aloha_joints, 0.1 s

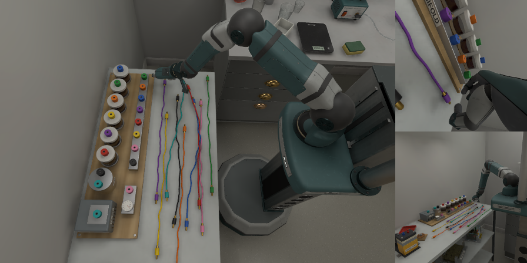R joints 36 64 91 -23 -43, 587 -392 43, 0 -50 -86, 100 -5 3, 16, tips 17 25 106, 17 68 108, 6 43 74. Torso joints 784. Base. Camera 477 358 994, -5 -44 -90, -100 -1 6
[0.622, 1.120, 1.583, -0.400, -0.742, 0.16, 0.017, 0.025, 0.106, 0.017, 0.068, 0.108, 0.006, 0.043, 0.074, 0.784, 0.000, 0.000, 0.000]

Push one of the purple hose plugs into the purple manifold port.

[0.618, 1.143, 1.565, -0.411, -0.739, 0.17, 0.017, 0.025, 0.106, 0.017, 0.068, 0.108, 0.007, 0.043, 0.074, 0.785, 0.000, 0.000, 0.000]
